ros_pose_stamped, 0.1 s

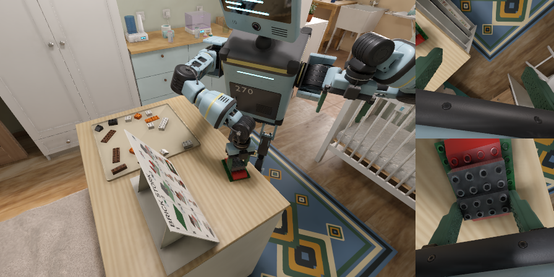R 449 60 890, 1 0 -100, -66 75 0, 63. L 338 340 1185, 0 0 -100, 0 100 0, 110. Base. Camera 1048 201 1583, -67 -32 -67, -45 89 2
right_pose: {position: {x: 0.4494, y: 0.0602, z: 0.8897}, orientation: {x: -0.352, y: 0.936, z: 0.001, w: 0.005}}
right_gripper: {position: 0.0625}
left_pose: {position: {x: 0.3383, y: 0.3397, z: 1.1853}, orientation: {x: 0.000, y: 1.000, z: -0.001, w: 0.001}}
left_gripper: {position: 0.1100}
base: {forward: 0.0000, left: 0.0000, turn_left: 0.000}

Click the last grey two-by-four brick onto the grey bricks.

right_pose: {position: {x: 0.4490, y: 0.0603, z: 0.8843}, orientation: {x: -0.352, y: 0.936, z: 0.001, w: 0.005}}
right_gripper: {position: 0.0527}
left_pose: {position: {x: 0.3384, y: 0.3397, z: 1.1854}, orientation: {x: 0.000, y: 1.000, z: -0.001, w: 0.001}}
base: {forward: -0.0001, left: 0.0000, turn_left: 0.000}
